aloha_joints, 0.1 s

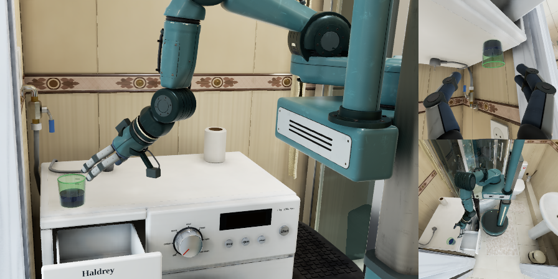R joints -44 -35 58 117 38 -44 -94, 333 481 100, 54 51 -67, -68 73 1, 82, tips 0 -49 122, 10 48 123, -10 47 123. Torso joints 811. Camera -642 589 421, 91 -32 -26, -32 -95 4
[-0.774, -0.604, 1.013, 2.040, 0.669, -0.761, -1.635, 0.78, 0.000, -0.049, 0.122, 0.010, 0.048, 0.123, -0.010, 0.047, 0.123, 0.811]

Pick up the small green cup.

[-0.800, -0.595, 1.032, 2.014, 0.699, -0.763, -1.652, 0.78, 0.000, -0.049, 0.122, 0.010, 0.048, 0.123, -0.010, 0.048, 0.123, 0.812]
